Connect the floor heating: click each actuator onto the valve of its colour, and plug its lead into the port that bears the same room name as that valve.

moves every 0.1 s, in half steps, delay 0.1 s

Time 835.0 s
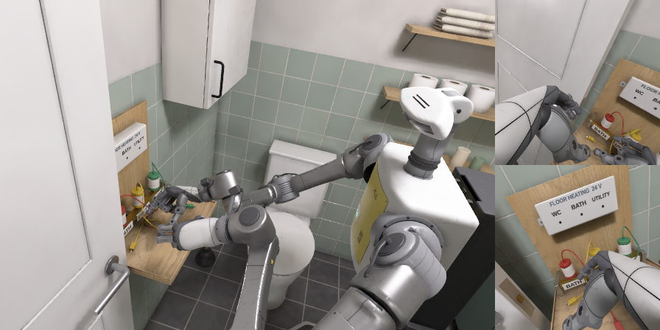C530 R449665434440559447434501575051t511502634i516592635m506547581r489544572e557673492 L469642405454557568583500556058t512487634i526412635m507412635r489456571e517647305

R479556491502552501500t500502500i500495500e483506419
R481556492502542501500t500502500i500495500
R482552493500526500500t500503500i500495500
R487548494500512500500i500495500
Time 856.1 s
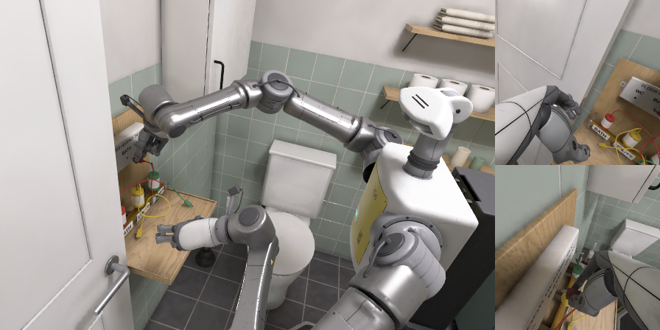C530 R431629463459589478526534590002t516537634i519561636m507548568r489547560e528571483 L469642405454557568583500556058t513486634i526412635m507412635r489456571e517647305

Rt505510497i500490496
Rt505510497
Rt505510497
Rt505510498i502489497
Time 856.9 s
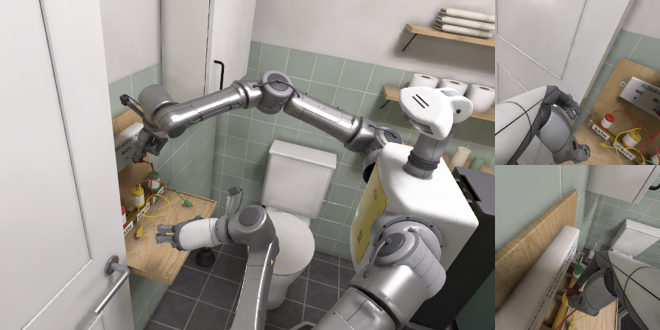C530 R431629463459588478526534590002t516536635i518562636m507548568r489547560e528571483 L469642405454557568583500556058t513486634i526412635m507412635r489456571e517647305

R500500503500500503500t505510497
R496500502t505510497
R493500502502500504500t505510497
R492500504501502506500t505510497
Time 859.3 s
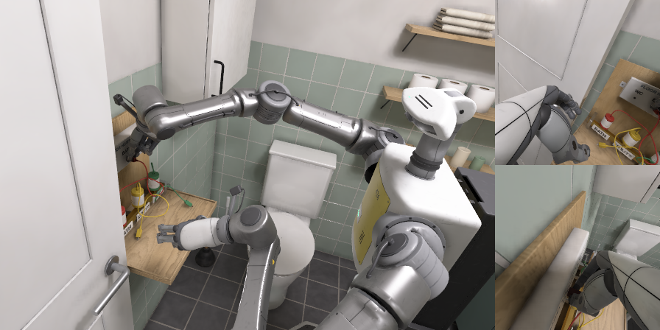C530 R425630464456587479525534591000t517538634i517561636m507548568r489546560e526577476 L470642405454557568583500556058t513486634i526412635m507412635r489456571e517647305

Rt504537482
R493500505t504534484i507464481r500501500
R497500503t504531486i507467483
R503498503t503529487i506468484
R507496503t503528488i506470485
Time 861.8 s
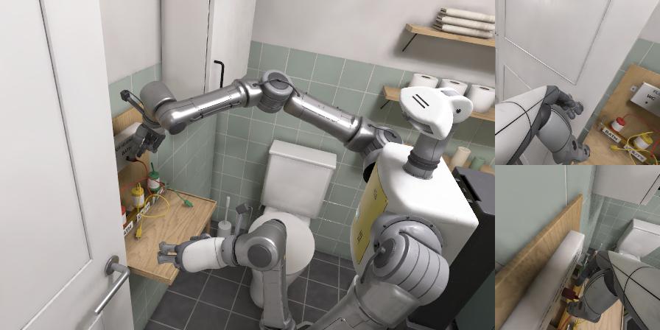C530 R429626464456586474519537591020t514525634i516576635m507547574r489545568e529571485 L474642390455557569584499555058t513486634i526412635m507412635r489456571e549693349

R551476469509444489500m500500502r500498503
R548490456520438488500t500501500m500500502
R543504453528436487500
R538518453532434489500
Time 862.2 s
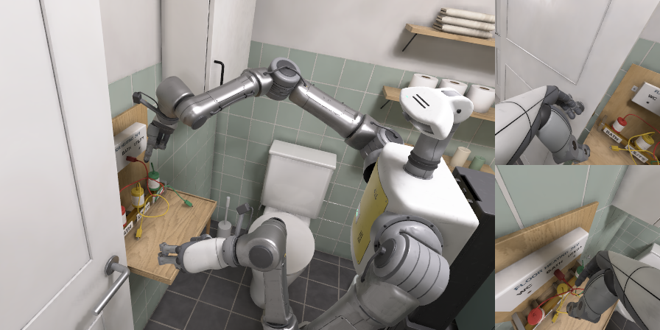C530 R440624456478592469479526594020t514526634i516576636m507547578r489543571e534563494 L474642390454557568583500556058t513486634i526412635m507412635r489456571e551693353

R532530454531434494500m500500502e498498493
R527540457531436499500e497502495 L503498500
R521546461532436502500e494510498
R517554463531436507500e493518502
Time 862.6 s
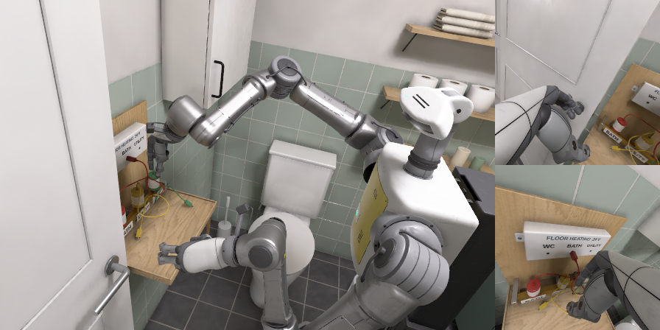C530 R446630448490598483442508581019t514526634i516576636m507546580r489543571e534562494 L474642390454557568583500556058t513486634i526412635m507412635r489456571e551693353

R513562467530434511500e494522508
R511566470528434513500e492532514
R507568472527434517500e491542521
R503572474524434522500e490552525
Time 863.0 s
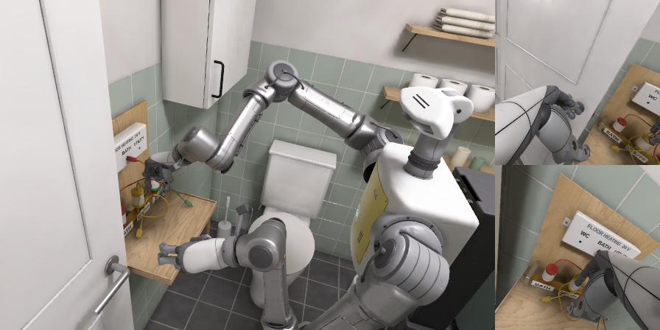C530 R447643442487599500411489545019t514526634i516576636m507547580r489543571e533565495 L474642390454557568583500556058t513486634i526412635m507412635r489456571e551693353

R500580477521434525500
R498584480517436524500
R491590485514440524500
R483590492509452520500e495606535
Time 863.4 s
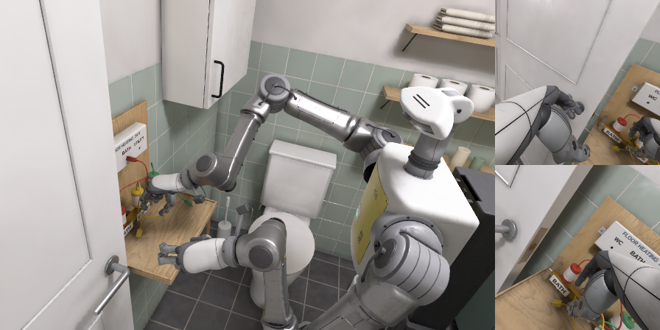C530 R446662437467594506406468492019t514526634i516576636m507547580r489543571e531583503 L474642390454557568583500556058t513486634i526412635m507412635r489456571e551693353

R478582502504468514500e497592520
R474566510501484508500e497576507
R475544516
R480528515
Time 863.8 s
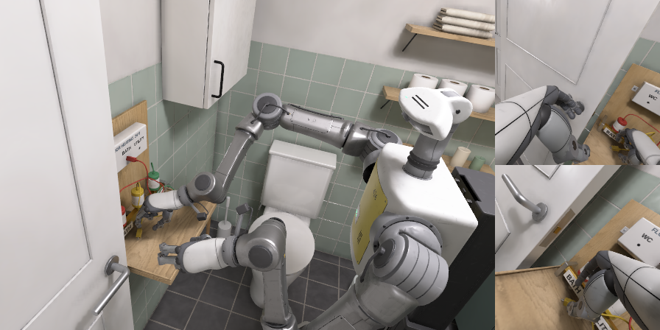C530 R441676437461592504410463477019t514526634i516576636m507547580r489543571e530595505 L474642390454557568583500556058t513486634i526412635m507412635r489456571e550694353

R488514511499500502500
R494506508
hold
hold
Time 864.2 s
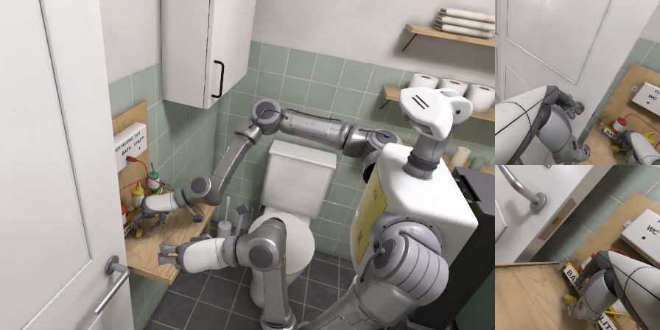C530 R438679439460592503410462477019t514526634i516576636m507547580r489543571e530601505 L474642390454557568583500556058t513486634i526412635m507412635r489456571e550694353

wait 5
R500498500 L503498503
hold
hold
hold
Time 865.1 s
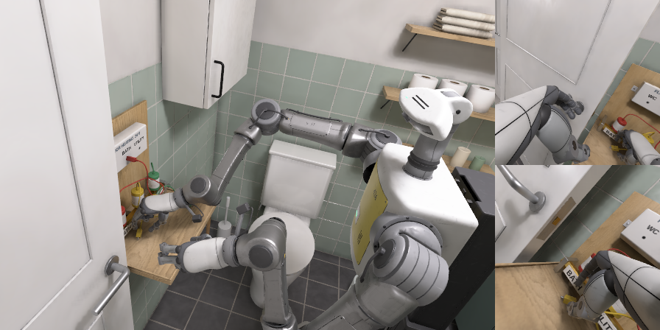C530 R438679439460592503410462477019t514526634i516576636m507547580r489543571e530601505 L474642390454557568583500556058t513486634i526412635m507412635r489456571e550694353

R499502502t501504500i500497500
R493508505t500503499
R488516508498500499500t501511498i501489498m500500498r500501498
R486522512t500502500i499498500m500501500r500501500
R486524512498498499500t500504499i500495499
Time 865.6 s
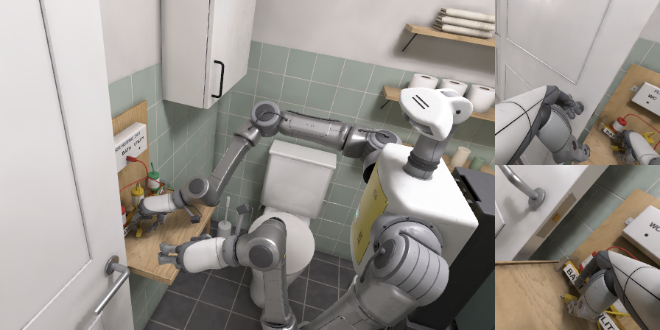C530 R436681440461592503410462477013t515530634i517572635m507547580r489543571e530603505 L474642390454557568583500556058t513486634i526412635m507412635r489456571e550694353

R488520511t501511497i502488497m500500498r500500498
R492512509500500500500t500498500i500501500m500500501r500499501
R499508504t499495501e498510493
Rt498491502i498510502e498502493
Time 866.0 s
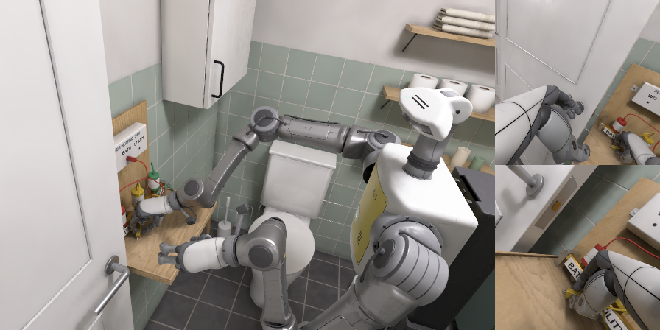C530 R433686442461592502410463477000t517538632i518562633m507547579r489544570e530608504 L474642390454557568583500556058t513486634i526412635m507412635r489456571e550694353

Rt499496501i499504501
R502498501
hold
Ri499502501
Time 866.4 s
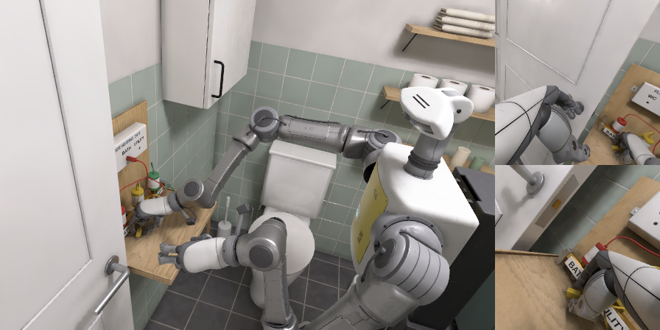C530 R433686442461592502410463477012t515531634i517570635m507547581r489543572e530607504 L474642390454557568583500556058t513486634i526412635m507412635r489456571e551693353

Rt500499501i499503501
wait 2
Rt500501500i500498500
Rt501505500i501493500
hold
Rt501505500i501493500
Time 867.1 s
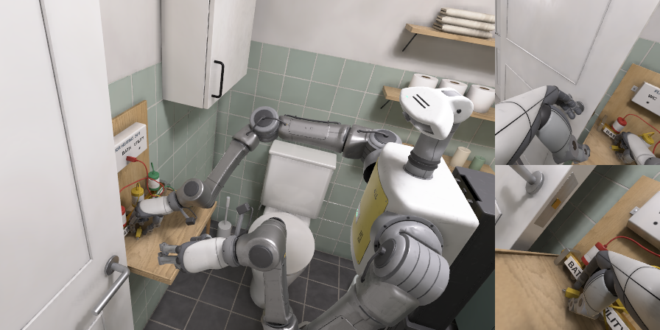C530 R433686443461592502410463477008t516533634i517567636m507547581r489543572e530607504 L474642390454557568583500556058t513486634i526412635m507412635r489456571e551693353

Rt501505500i501493500
Rt501505499i501493498m500500499r500500499
Rt501515495i502484494m500500497r500500497
R503498500t503523492i504476490m500500496
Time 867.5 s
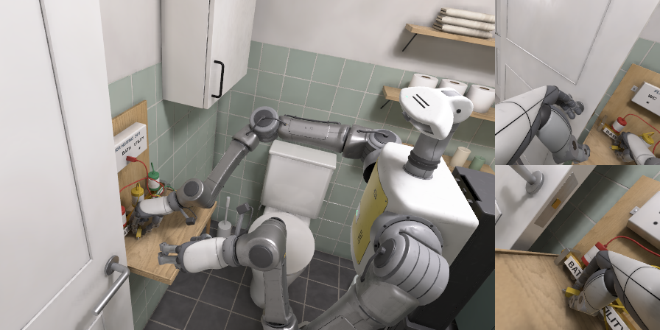C530 R433686443461592502410463477003t516535635i517562636m507547580r489543571e530607504 L474642390454557568583500556058t513486634i526412635m507412635r489456571e551693353

Rt503525491i504476490r500500497
Rt502524492m500500497r500500497
R504498501t503524491m500500497r500500497
R506498499t503524491m500500497r500500497
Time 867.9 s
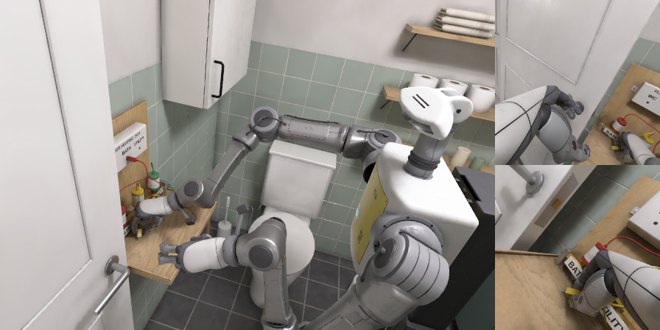C530 R433686443461592502410463477001t516536635i519560636m507547576r489543567e530607504 L474642390454557568583500556058t513486634i526412635m507412635r489456571e551693353

Rt503524491m500500497r500501497
R504498501t503524491m500500497r500501497
Rt503524491m500500497r500501497
Rt503524491m500500497r500501497
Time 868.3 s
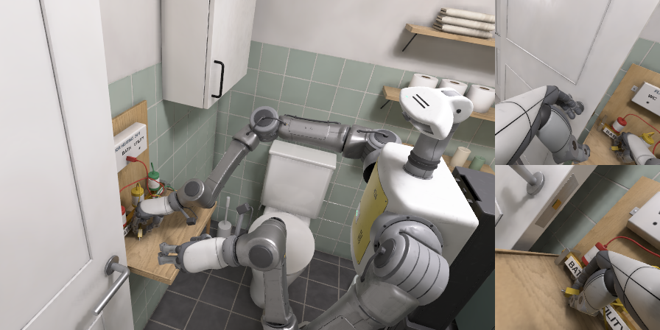C530 R434686443461592502410463477001t516537635i520561636m507547572r489544563e530607504 L474642390454557568583500556058t513486634i526412635m507412635r489456571e551693353

Rt503524491m500500497
Rt503524491m500501497r500501499
Rt503524491r500502499
Rt503524491
Rt503524491
Rt503524491
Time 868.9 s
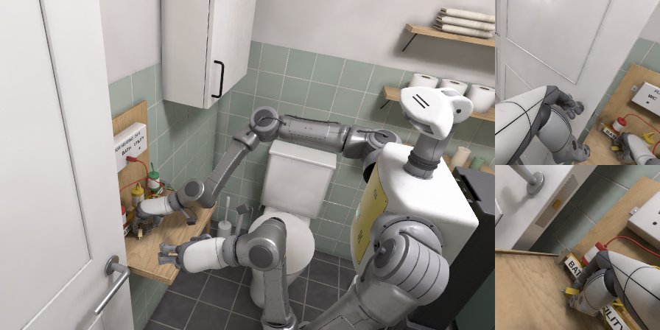C530 R434686443461592502410463477002t516537635i520561636m507548568r489547560e530607504 L474642390454557568583500556058t513486634i526412635m507412635r489456571e551693353

Rt503524491
R503496500t503524491
R508492499t503524491
R516482500500502500500t503524491
R529464503498508496500t503524491
R540444504493520492500t503524491
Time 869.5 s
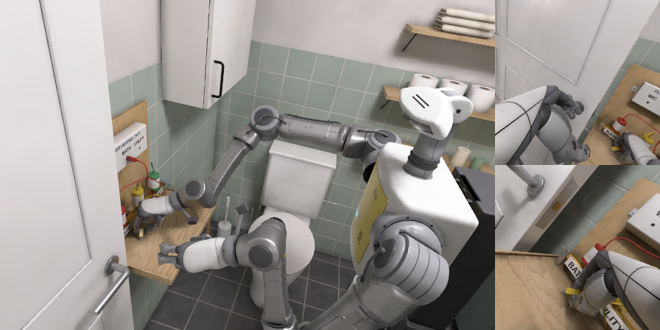C530 R435685442461592502410463477002t516537635i520561636m507548568r489547560e530606505 L474642390454557568583500556058t513486634i526412635m507412635r489456571e551693353

R546426506488536486500t503524491e501412496
R547418512483552479500t503524491e501396483
R540416517480562474500t503524491
R534424522477568474500t503524491
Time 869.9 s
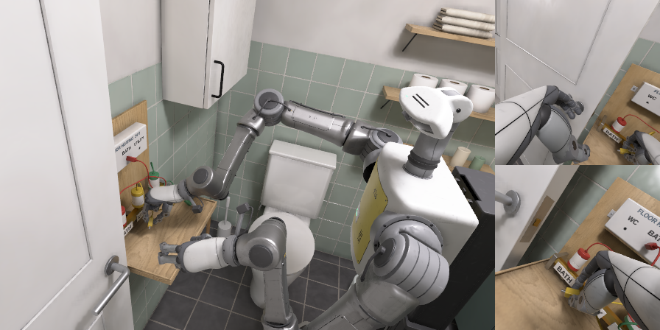C530 R444671444470596502404470502002t516537635i520561636m507548568r489547560e531590506 L474642390454557568583500556058t513486634i526412635m507412635r489456571e551693353

R529430528475568477500t503524491
R525434533472568480500t503524491e509450492
R520436536468568485500t503524491e511458499
R517438537468568489500t503524491e512468504
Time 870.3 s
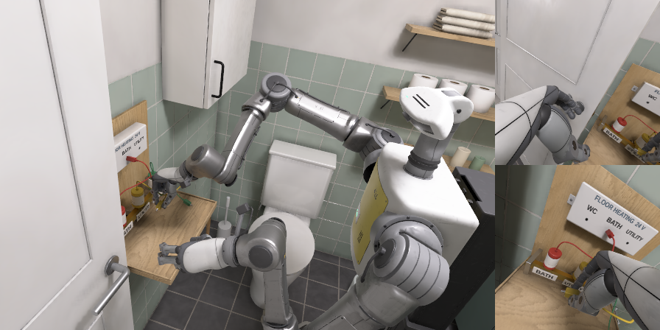C530 R450657449485599493414491550002t516537635i520561636m507548568r489547560e533576504 L474642390454557568583500556058t513486634i526412635m507412635r489456571e551693353

R513442541468568492500t503524491e513478513
R510448542465568495500t503524491e513482516
R506452543466568501500t503524491
R503454544468568505500t503524491
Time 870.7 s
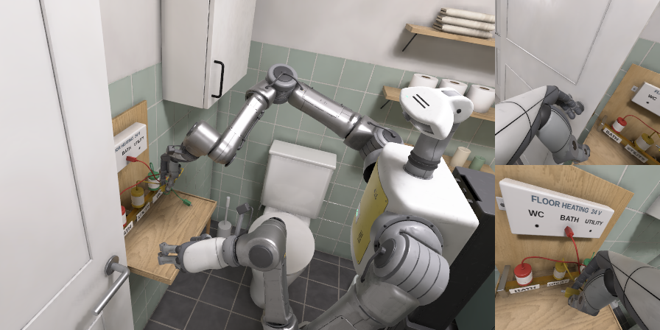C530 R452646456483596476447512584002t516537635i520561636m507548568r489547560e537570508 L474642390454557568583500556058t513486634i526412635m507412635r489456571e551693353

R499458546467568509500t503524491
R498464544470564512500t503524491e514496521
R495474535478548511500t503524491
R495482522488532508500t503524491
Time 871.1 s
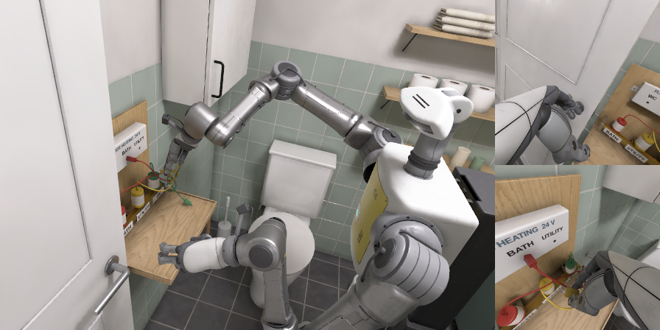C530 R451637465464587467490532594002t516537635i520561636m507548568r489547560e540569513 L474642390454557568583500556058t513486634i526412635m507412635r489456571e551693353

R496490515492522507500t503524491
R494490513492520507500t503524491
R494492508492518507500t503524491e492536509
R495490506492518507500t503524491e482614526
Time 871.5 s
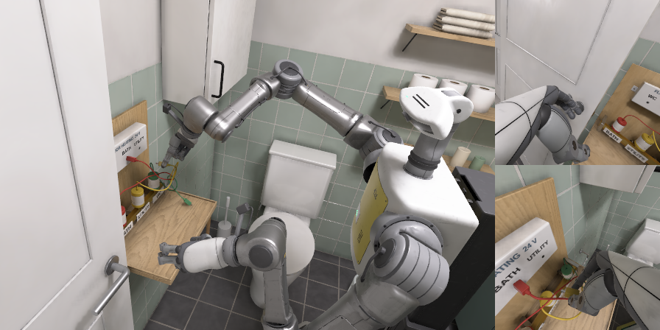C530 R449634469452582468506539592002t516537635i520561636m507548568r489547560e541569515 L474642390454557568583500556058t513486634i526412635m507412635r489456571e551693353

R480486525490526510500t503524491e473676522
R460482550486538514500t503524491e470688496
R452488551489536514500t503524491e475638470
R454494535494522508500t503524491e480566464
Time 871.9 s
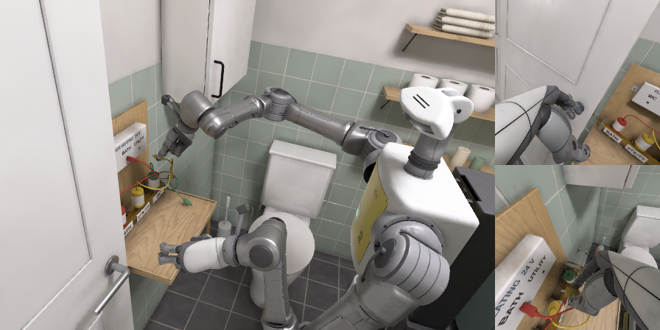C530 R442631476440575473523548585002t516537635i520561636m507548568r489547560e536603516 L474642390454557568583500556058t513486634i526412635m507412635r489456571e551693353

R466494517499510504500t503524491 L504496498500500500500
R481496508t503524491 L504498498
R492496501t503524491
Rt503524491
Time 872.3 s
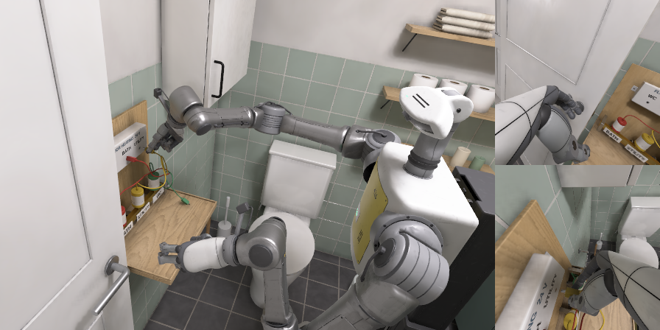C530 R436630480437574476528550582002t516537635i520561636m507548568r489547560e534605512 L474642390454557568583500556058t513486634i526412635m507412635r489456571e551693353

Rt503524491
Rt503524491
Rt503524491
Rt503524491
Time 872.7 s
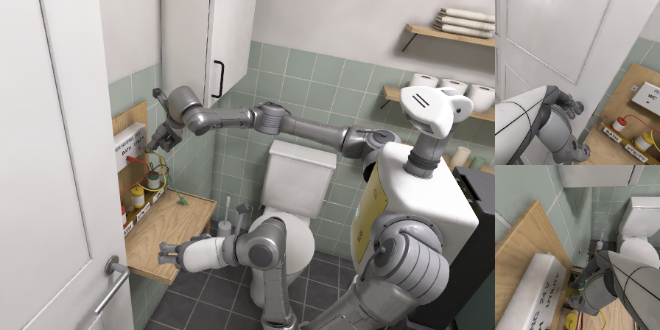C530 R435630480436574477527550582002t516537635i520561636m507548568r489547560e534605512 L474642390454557568583500556058t513486634i526412635m507412635r489456571e551693353

Rt503524491
Rt503524491
Rt503524491
R502498501t503524491
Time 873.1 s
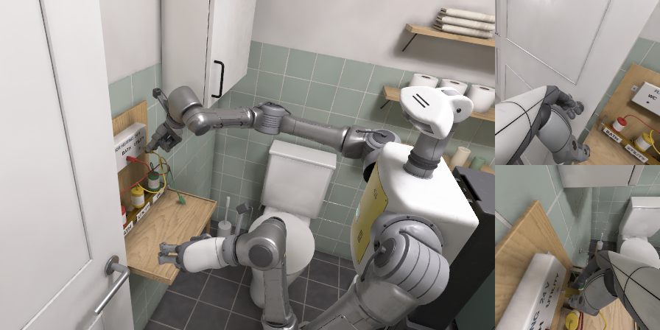C530 R435630480436573477527550582002t516537635i520561636m507548568r489547560e534605512 L474642390454557568583500556058t513486634i526412635m507412635r489456571e551693353

R500498503498500499500t503524491
R499498502t503524491
R494496501498500496500t503524491
R490496502t503524491
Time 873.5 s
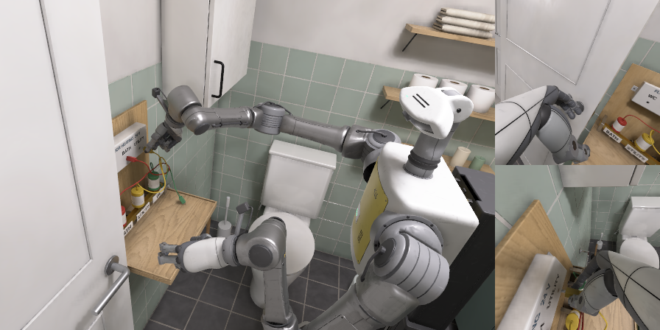C530 R435630480437574476528550582002t516537635i520561636m507548568r489547560e533605512 L474642390454557568583500556058t513486634i526412635m507412635r489456571e551693353

R490498502500500497500t503524491
R493500502t503524491
R495498503t503524491
Rt503524491
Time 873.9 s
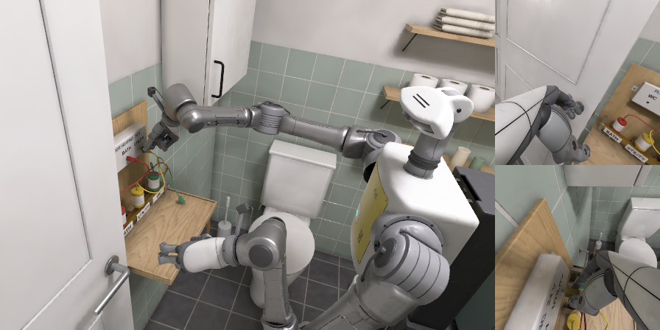C530 R433630480439575476529550582002t516537635i520561636m507548568r489547560e532603509 L474642390454557568583500556058t513486634i526412635m507412635r489456571e551693353

Rt503524491
Rt503524491
R495498503500502500500t503524491
Rt502524491
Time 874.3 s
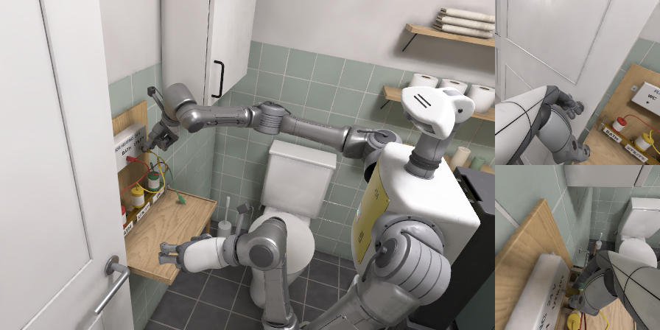C530 R433630480439575475529550582002t516537635i519561636m507548568r489547560e532603509 L474642390454557568583500556058t513486634i526412635m507412635r489456571e551693353

Rt502524491
Rt502524491
R497498503t502524491
R500498503t502524491
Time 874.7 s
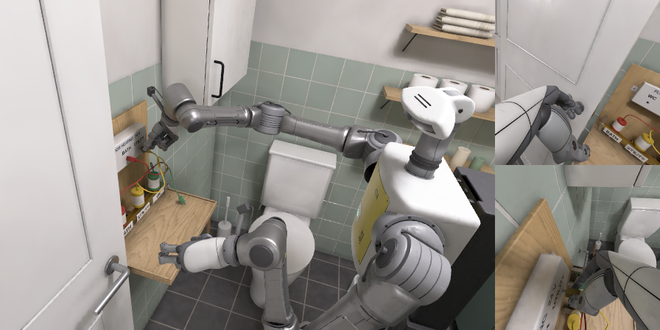C530 R433630480439575476529550582002t516537635i519561636m507548568r489547560e532603508 L474642390454557568583500556058t513486634i526412635m507412635r489456571e551693353

R503498503t502524491
R508498499t502524491
R514498498t502524491
R515498497t502524491
